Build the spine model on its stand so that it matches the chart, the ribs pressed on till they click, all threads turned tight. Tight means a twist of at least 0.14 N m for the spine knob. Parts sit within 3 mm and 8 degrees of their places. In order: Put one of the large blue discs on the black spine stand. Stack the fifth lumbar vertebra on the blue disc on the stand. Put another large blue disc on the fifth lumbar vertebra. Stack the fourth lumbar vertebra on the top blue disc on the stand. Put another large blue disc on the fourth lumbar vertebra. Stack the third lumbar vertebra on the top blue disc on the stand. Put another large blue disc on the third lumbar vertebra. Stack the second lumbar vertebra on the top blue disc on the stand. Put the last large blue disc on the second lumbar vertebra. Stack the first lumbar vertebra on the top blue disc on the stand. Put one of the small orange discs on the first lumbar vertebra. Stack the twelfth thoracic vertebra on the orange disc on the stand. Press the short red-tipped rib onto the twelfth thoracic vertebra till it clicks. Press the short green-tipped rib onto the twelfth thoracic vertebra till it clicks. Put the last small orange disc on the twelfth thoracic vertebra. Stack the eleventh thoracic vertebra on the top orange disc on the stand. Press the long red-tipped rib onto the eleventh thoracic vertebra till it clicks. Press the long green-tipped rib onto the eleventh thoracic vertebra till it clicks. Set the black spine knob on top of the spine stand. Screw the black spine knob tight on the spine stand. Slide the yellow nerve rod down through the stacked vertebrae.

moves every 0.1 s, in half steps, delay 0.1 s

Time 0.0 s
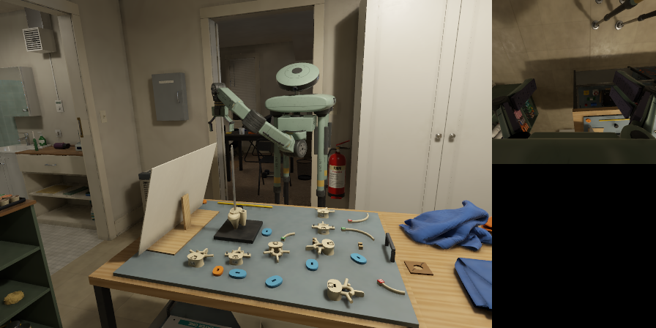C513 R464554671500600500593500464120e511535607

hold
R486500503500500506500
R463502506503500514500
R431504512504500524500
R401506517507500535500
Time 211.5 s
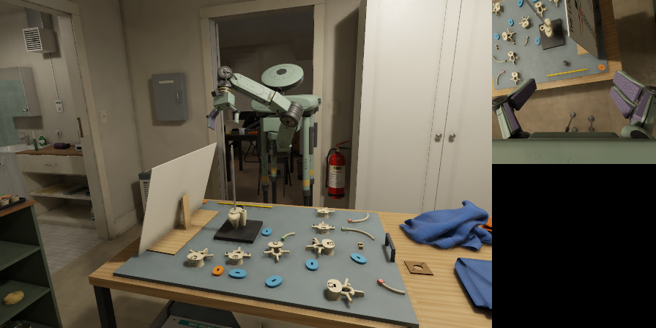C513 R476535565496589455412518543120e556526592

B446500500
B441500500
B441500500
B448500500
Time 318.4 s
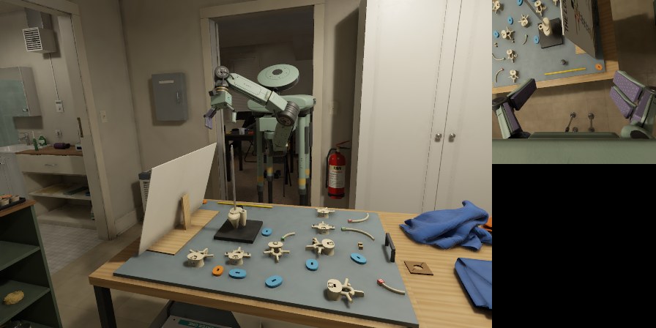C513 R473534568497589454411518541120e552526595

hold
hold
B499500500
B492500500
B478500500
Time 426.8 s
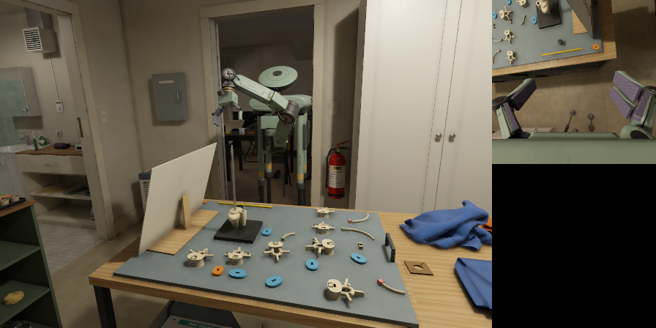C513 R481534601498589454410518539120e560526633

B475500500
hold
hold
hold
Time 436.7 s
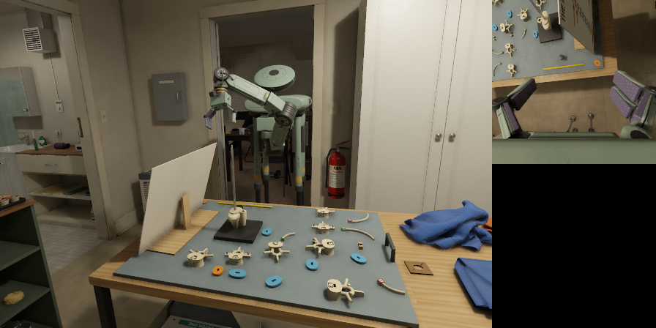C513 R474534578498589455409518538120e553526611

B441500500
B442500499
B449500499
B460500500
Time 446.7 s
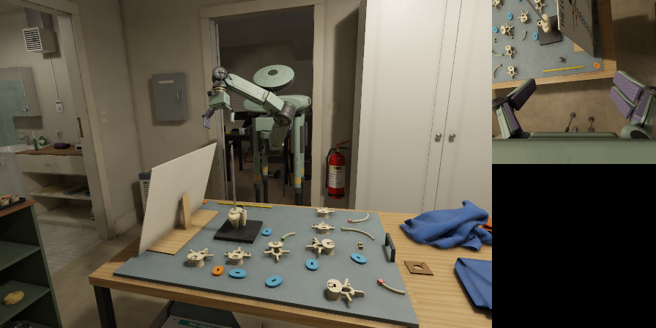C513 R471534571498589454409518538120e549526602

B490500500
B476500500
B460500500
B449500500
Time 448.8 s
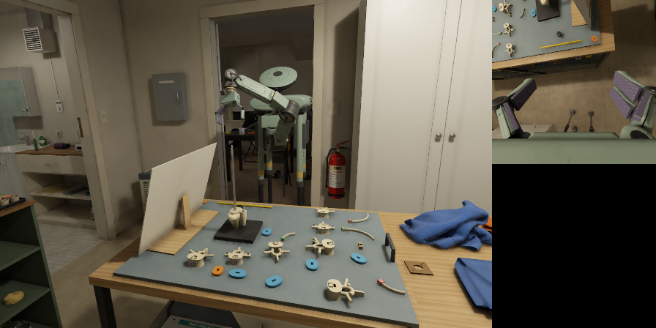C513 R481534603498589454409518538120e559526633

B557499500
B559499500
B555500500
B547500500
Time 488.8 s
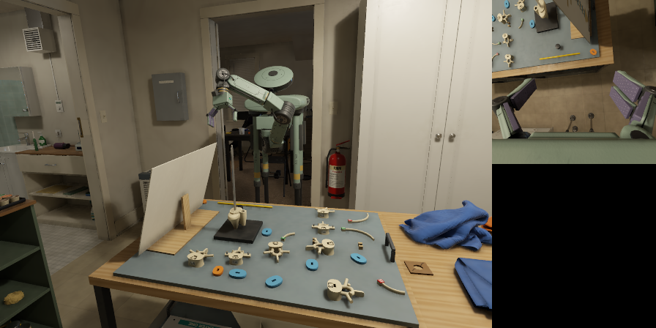C513 R475534597498589454409518538120e553526627

B449500500
B459500500
B475500500
B491500500
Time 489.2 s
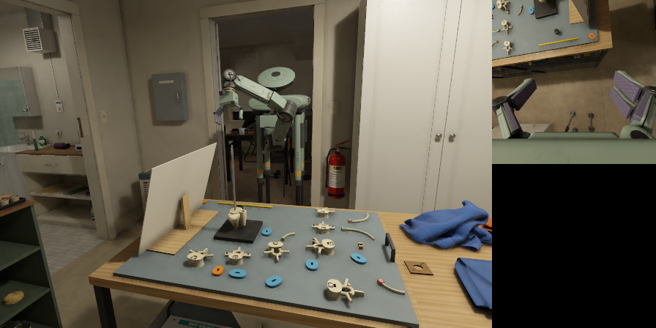C513 R481533614498589454409518538120e559526644

hold
hold
hold
hold
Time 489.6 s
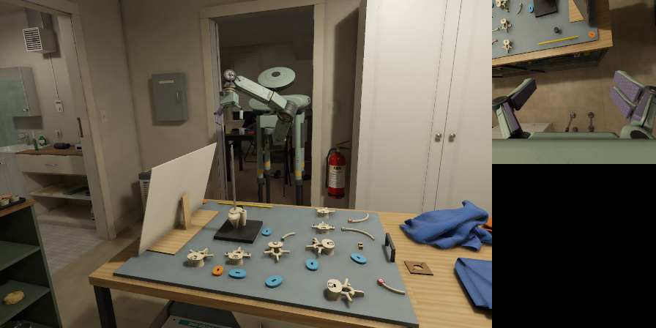C513 R480534613498589454409518538120e558526644

hold
hold
hold
hold
B506500500
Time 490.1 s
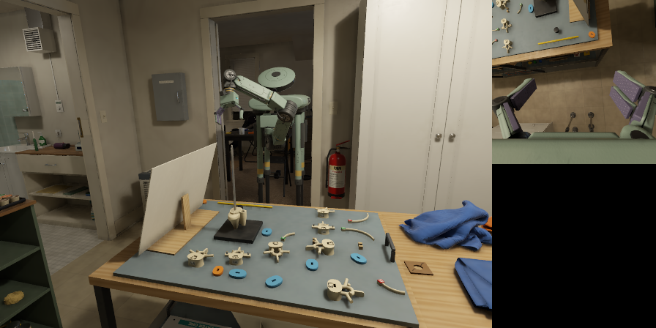C513 R480534613498589454409518538120e558526644

B518500500
B534500500
B547500500
B556499500
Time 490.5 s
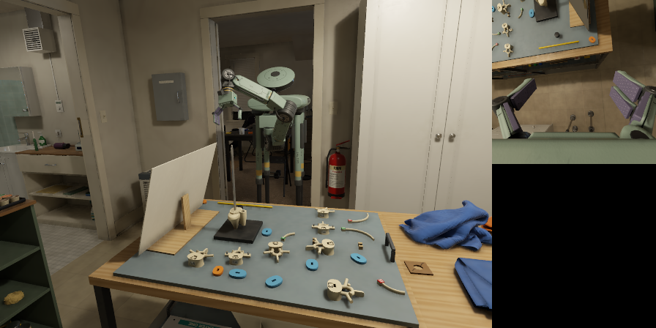C513 R477534602498589454409518538120e555526633

B559499501
B557499501
B549500500
B536500500
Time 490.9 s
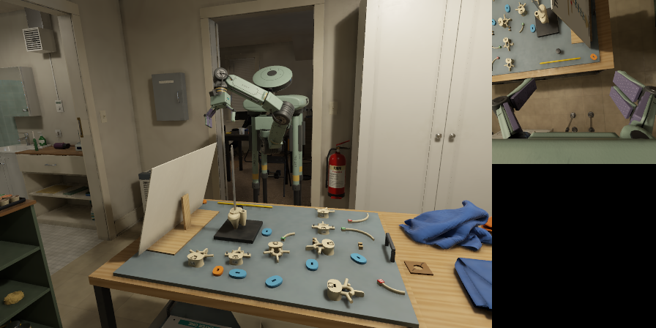C513 R470535579499589455409518538120e548526611

B521500500
hold
hold
hold
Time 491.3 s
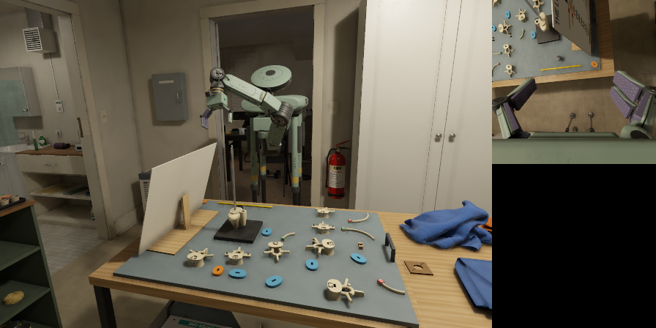C513 R468534575499589454409518538120e546526606

hold
hold
hold
hold
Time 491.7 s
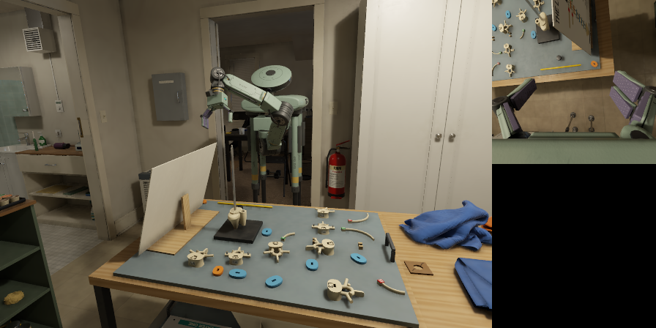C513 R468534575498589454409518538120e546526606

B496500500
B485500500
B469500500
B455500500
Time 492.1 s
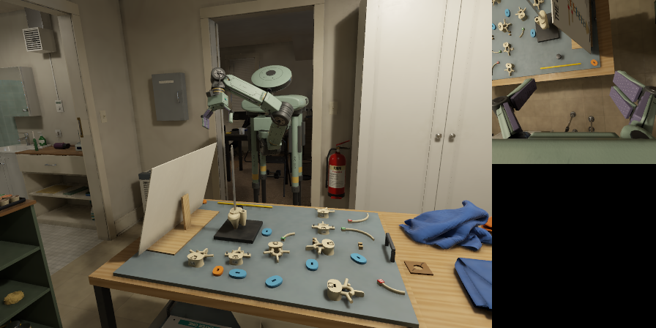C513 R470535580499589455409518538120e548526611

B445500500
B440500499
B441500499
B450500500
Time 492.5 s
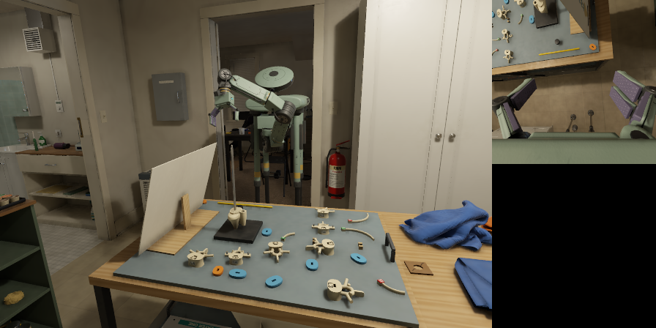C513 R477534603498589454409518538120e555526634

B461500500
B476500500
hold
hold
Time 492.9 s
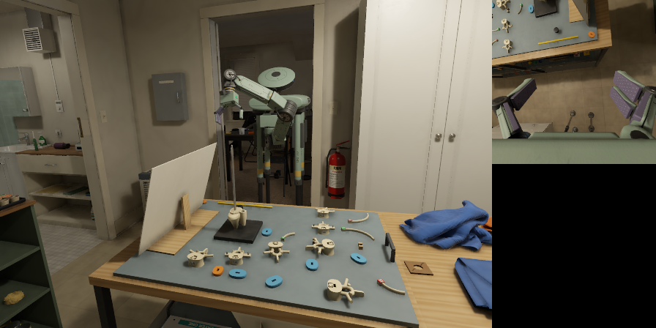C513 R480534615498589454409518538120e558526644

hold
hold
hold
hold
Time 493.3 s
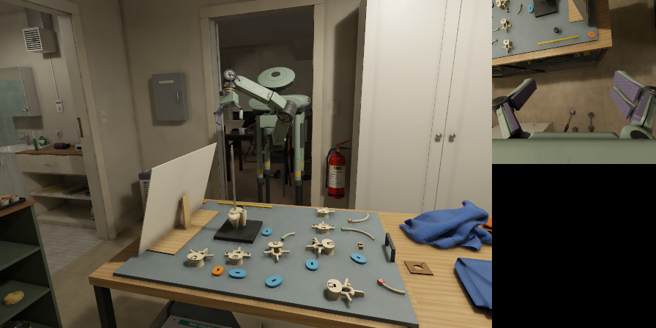C513 R480534613498589454409518538120e558526644

hold
B502500500
B512500500
B527500500
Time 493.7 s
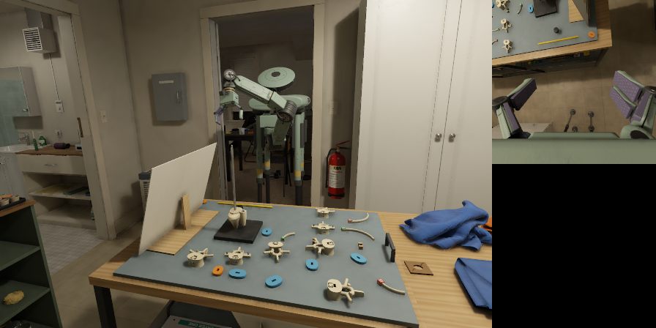C513 R480534613498589454409518538120e558526644

B543500500
B553500501
B560500501
B559500500
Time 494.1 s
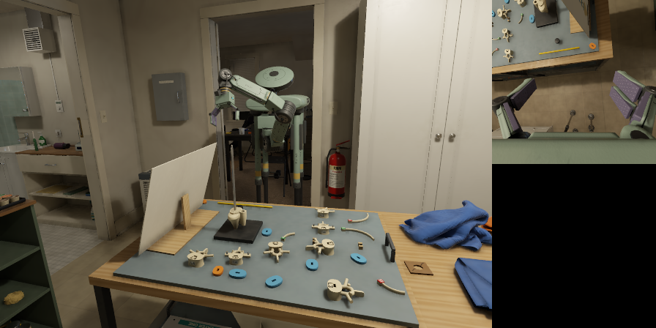C513 R474534592498589454409518538120e552526623

B553499500
B543499500
B528500500
B512500500
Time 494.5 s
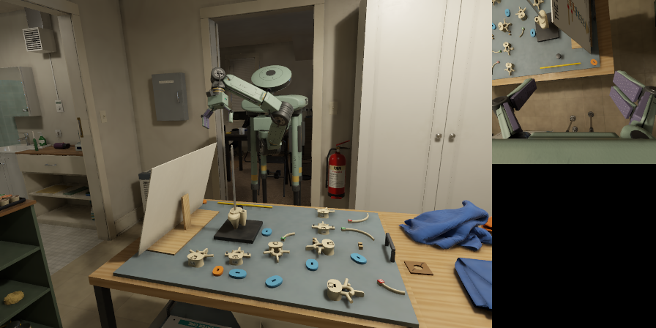C513 R468534575499589455409518538120e547526608

hold
hold
hold
hold
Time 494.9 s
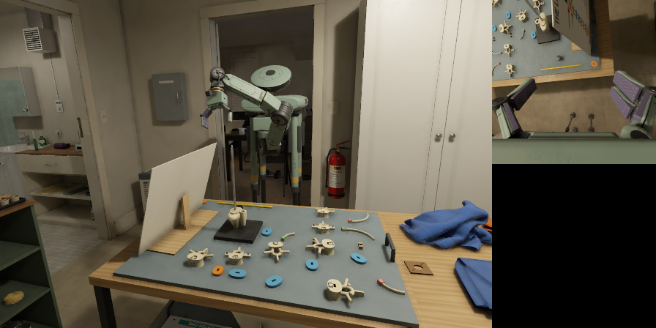C513 R468534575498589454409518538120e546526606

hold
hold
B499500500
B491500500
B478500500
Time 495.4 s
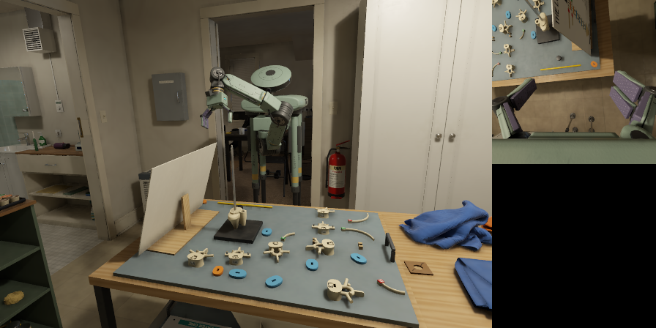C513 R468534575499589454409518538120e546526606

B462500500
B450500500
B442500500
B440500500
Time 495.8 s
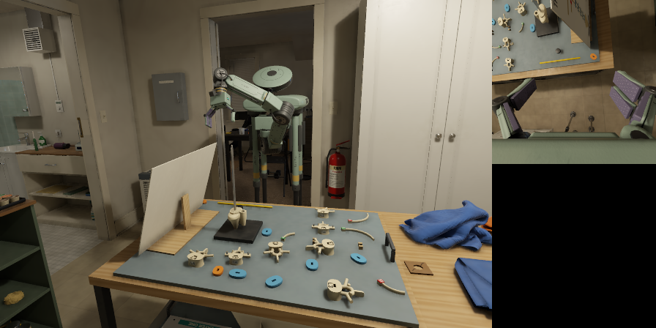C513 R473534590499589455409518538120e552526625

B445500500
B454500500
B469500500
B485500500
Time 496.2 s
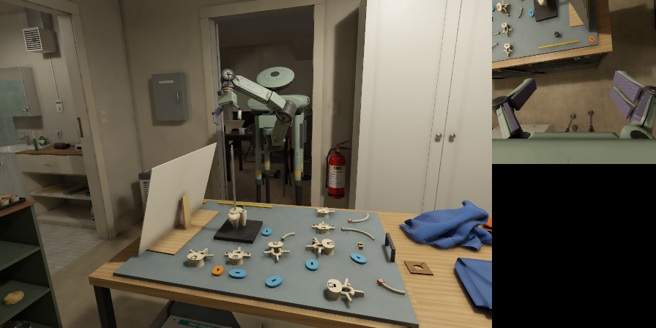C513 R479534611498589454409518538120e558526643

hold
hold
hold
hold
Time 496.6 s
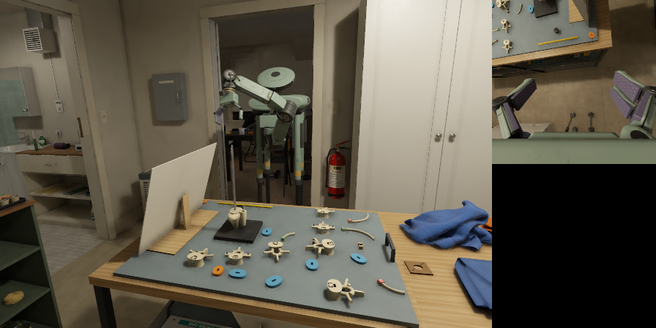C513 R480534612498589454409518538120e558526644

hold
hold
B500500500
B507500500
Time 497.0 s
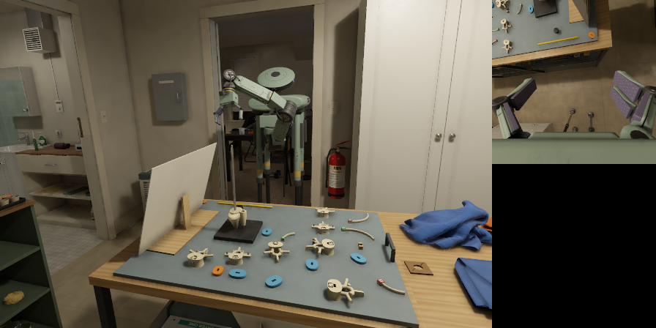C513 R480534613498589454409518538120e558526644

B519500500
B535500500
B548500500
B558500500
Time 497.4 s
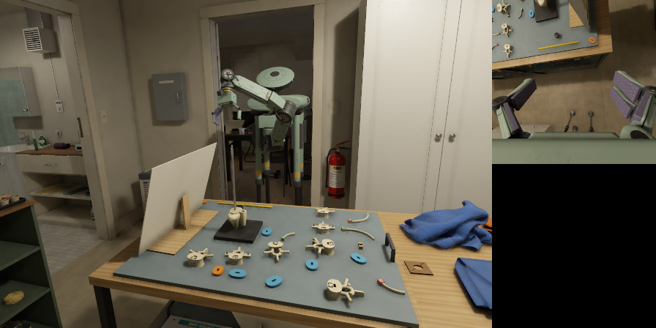C513 R476534601498589454409518538120e554526632

B560499500
B556499500
B546500500
B533500500
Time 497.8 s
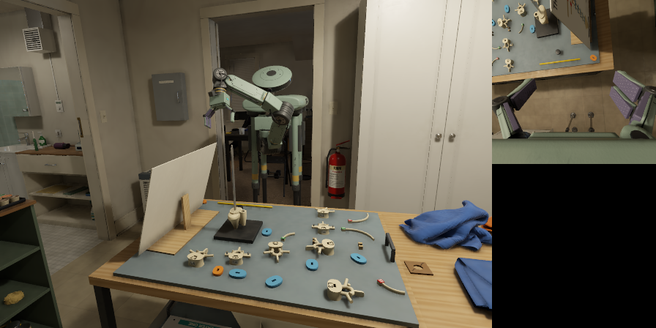C513 R469534581499589455409518538120e548526614

B516500500
hold
hold
hold
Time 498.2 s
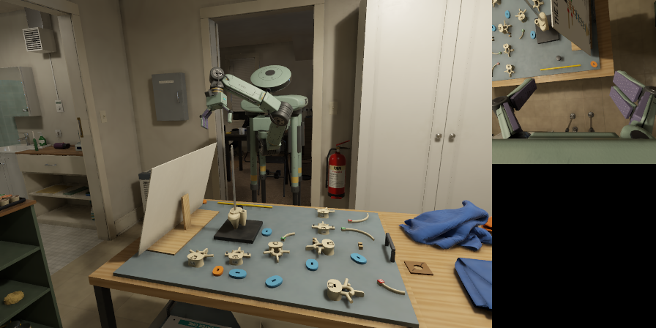C513 R468534575499589454409518538120e546526606

hold
hold
hold
hold
B494500500
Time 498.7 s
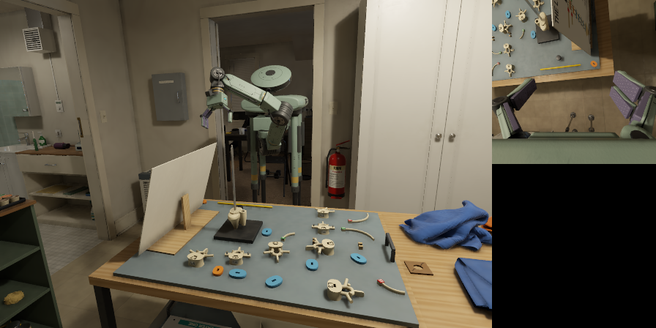C513 R468534575498589454409518538120e546526606

B482500500
B466500500
B452500500
B443500500
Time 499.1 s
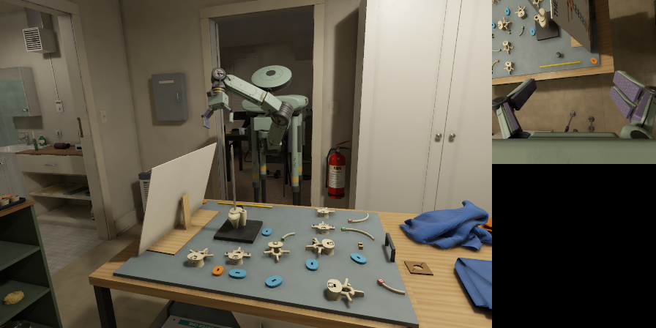C513 R470534581499589455409518538120e548526612

B440500500
B443500500
B451500500
B466500500
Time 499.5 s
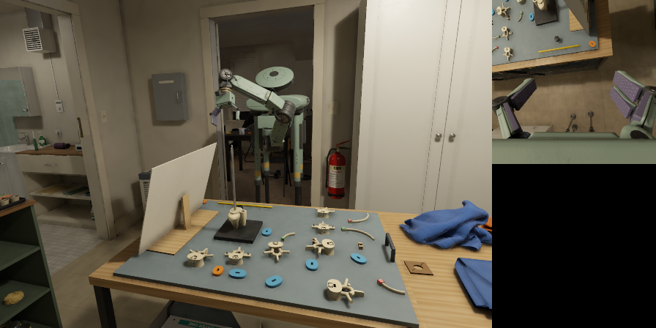C513 R478534607498589454409518538120e556526640

B482500500
hold
hold
hold
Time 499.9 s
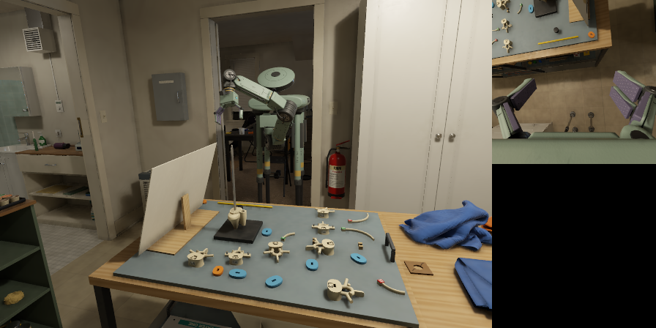C513 R480534614498589454409518538120e558526645

hold
hold
hold
hold
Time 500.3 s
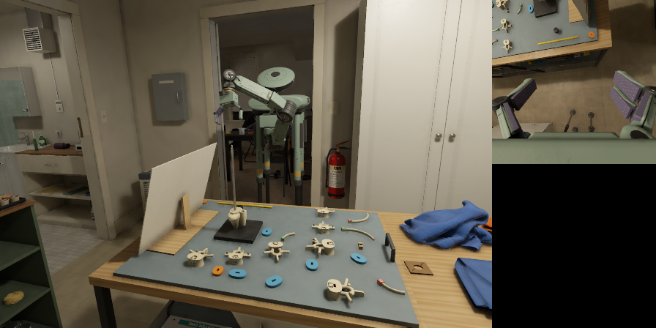C513 R480534613498589454409518538120e558526644

B505500500
B517500500
B532500500
B546500501
B556500501
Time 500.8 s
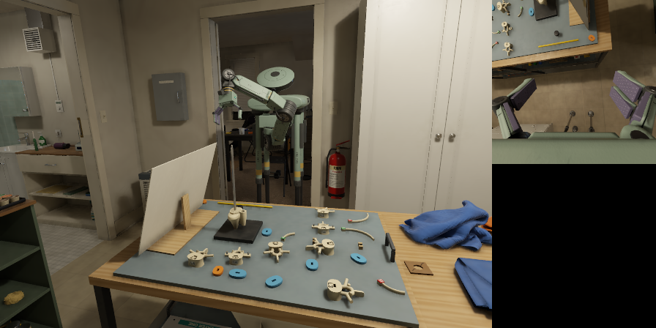C513 R477534605498589454409518538120e555526633

B560500501
B556500501
B549500501
B536500500
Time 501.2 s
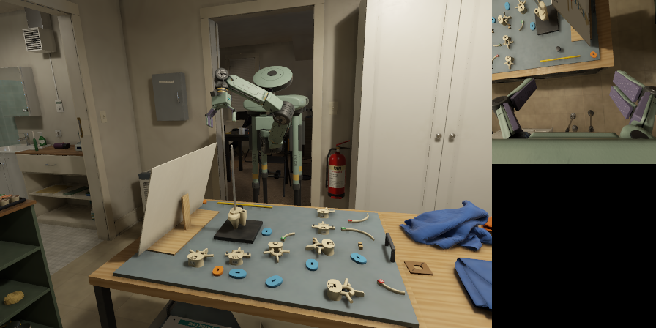C513 R471534582499589454409518537120e548526611

B521500500
hold
hold
hold
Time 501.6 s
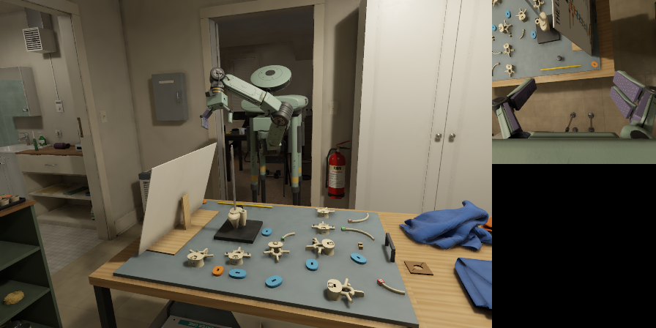C513 R468534574499589455409518537120e546526606

hold
hold
hold
hold
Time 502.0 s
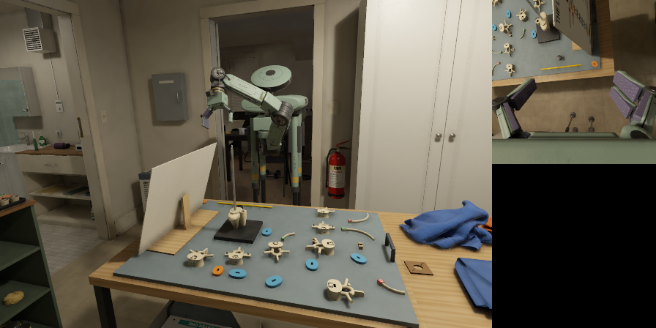C513 R468534575499589454409518537120e546526606

B496500500
B485500500
B469500500
B455500500
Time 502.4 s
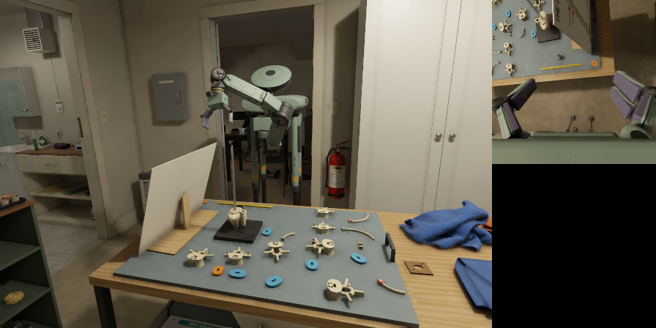C513 R469535578499589455409518537120e548526612

B445500500
B441500500
B443500501
B449500501
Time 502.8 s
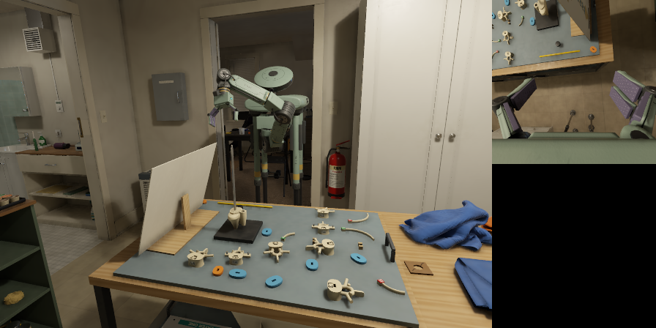C513 R475534597499589454409518537120e553526628

B462500500
B479500500
hold
hold
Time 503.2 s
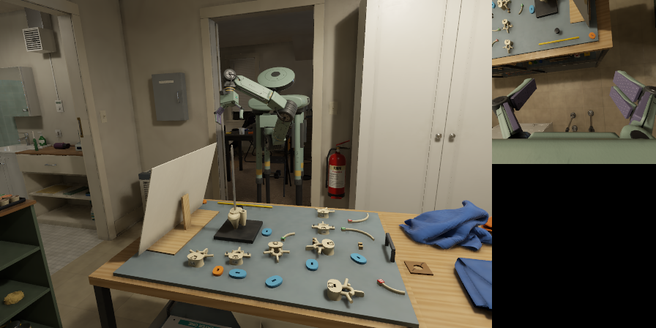C513 R481534613499589454409518537120e559526644

hold
hold
hold
hold
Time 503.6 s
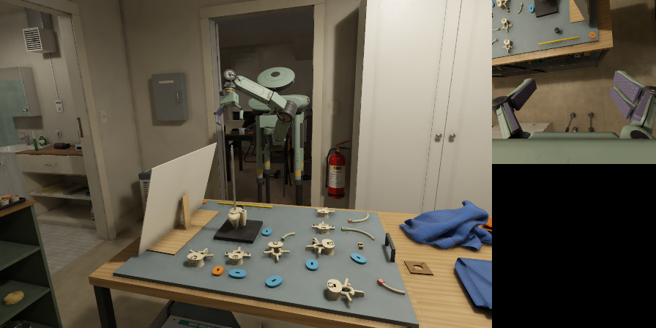C513 R480534612499589454409518537120e558526644

hold
B503500500
B514500500
B529500500
B544499500
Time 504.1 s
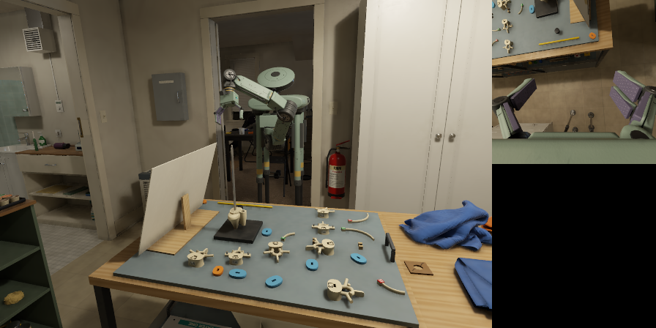C513 R480533611499589454409518537120e558526642

B553499500
B559499500
B557499500
B551499500
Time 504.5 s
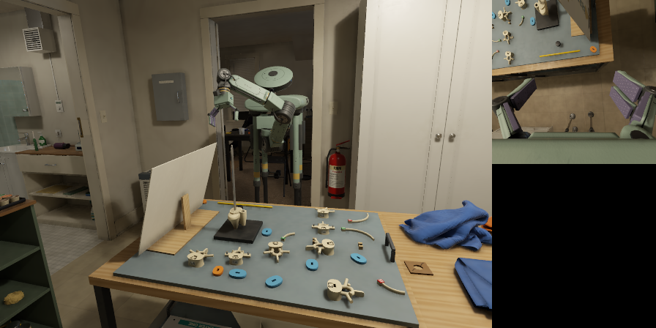C513 R473534591499589454409518537120e552526623

B538500500
B523500500
hold
hold
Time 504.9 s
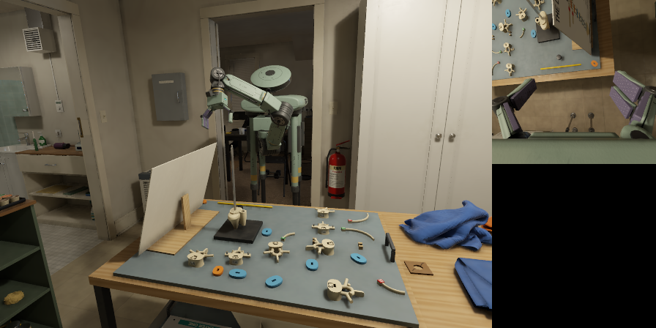C513 R468534574499589455409518537120e546526606

hold
hold
hold
hold
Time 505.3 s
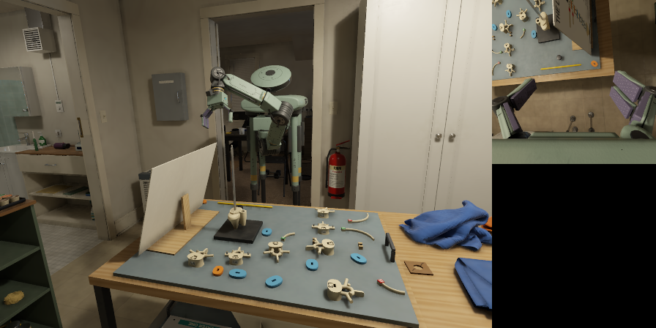C513 R468534575499589454409518537120e546526607

hold
B497500500
B488500500
B473500500
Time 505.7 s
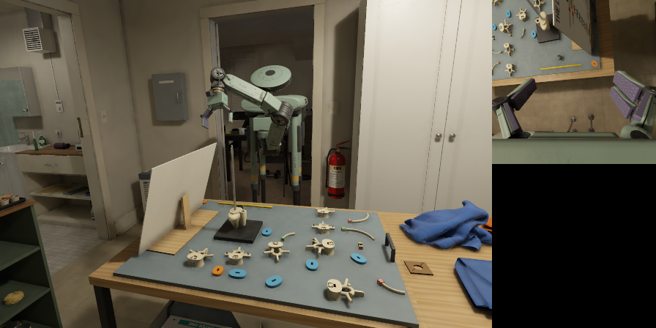C513 R468534575499589454409518537120e546526607

B458500500
B446500500
B441500500
B441500500
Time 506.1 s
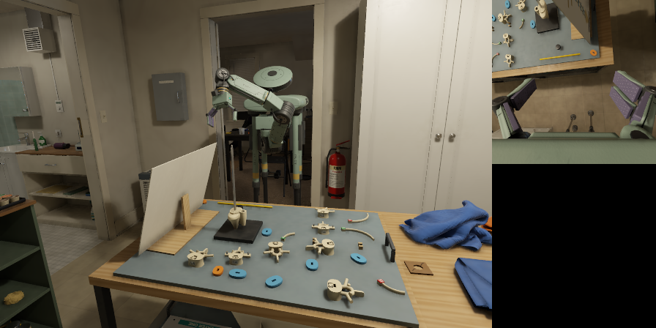C513 R475534596499589454409518537120e553526627

B448500500
B459500500
B474500500
B489500500
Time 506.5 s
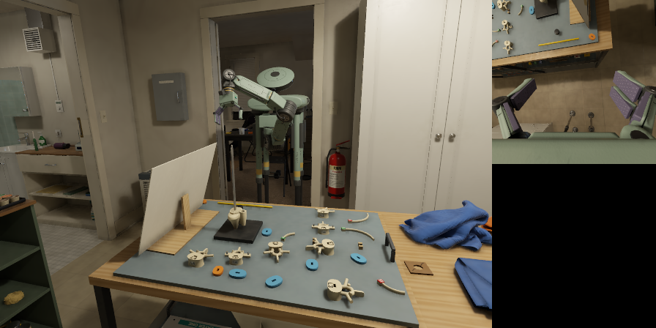C513 R480534613499589454409518537120e557526642

hold
hold
hold
hold
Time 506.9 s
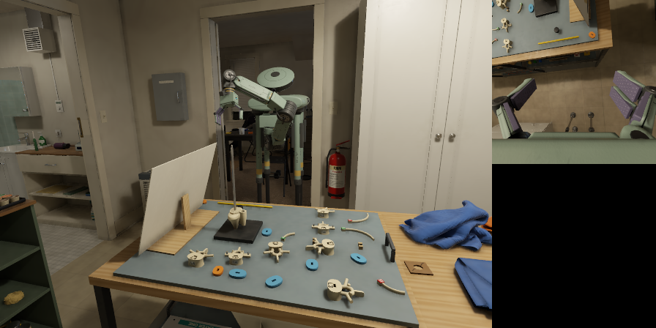C513 R480534613499589454409518537120e558526645

hold
hold
B501500500
B510500500
B524500500
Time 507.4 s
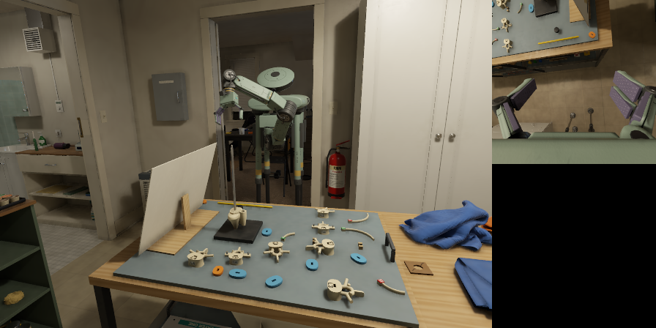C513 R480534613499589454409518537120e558526643

B540500500
B552500500
B559500500
B560500500
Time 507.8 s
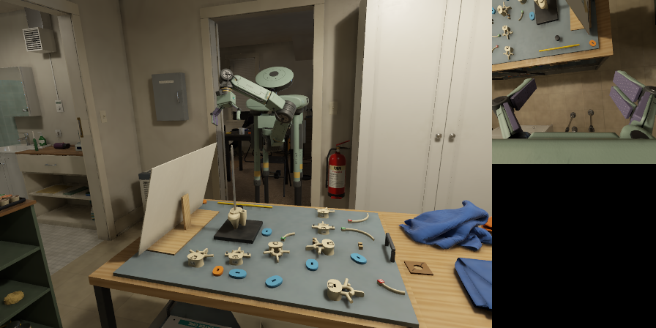C513 R475534597499589454409518537120e552526625

B555500500
B543500500
B529500500
B513500500
